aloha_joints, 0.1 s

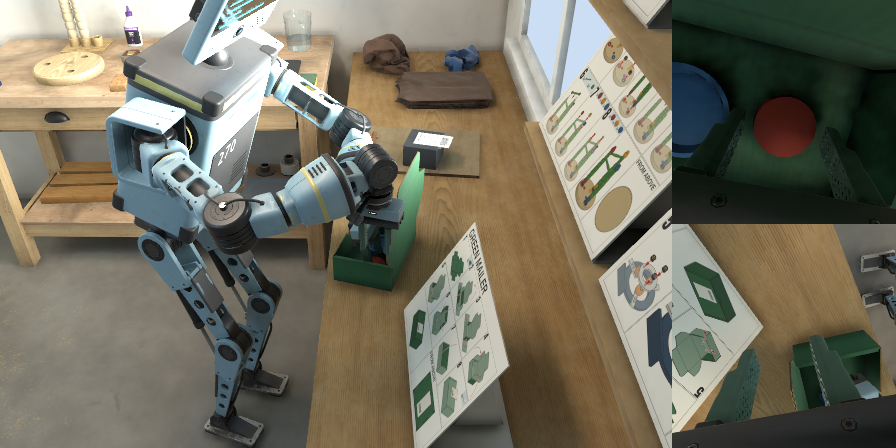R joints 102 37 -70 81 -96 104 -47, 564 -246 1037, -2 4 -100, -100 1 2, 44. L joints 80 3 -79 79 49 -88 73, 497 -47 837, 20 -2 -98, 0 -100 2, 65. Torso joints 462. Base. Camera 916 -1368 1938, -30 76 -58, 94 34 -4
[1.400, 0.060, -1.381, 1.387, 0.852, -1.537, 1.267, 0.59, 1.776, 0.647, -1.214, 1.410, -1.678, 1.810, -0.828, 0.40, 0.462, 0.000, 0.000, 0.000]

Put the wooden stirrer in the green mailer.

[1.462, 0.097, -1.319, 1.520, 0.911, -1.669, 1.286, 0.36, 1.776, 0.646, -1.215, 1.410, -1.678, 1.810, -0.828, 0.40, 0.462, 0.000, 0.000, 0.000]
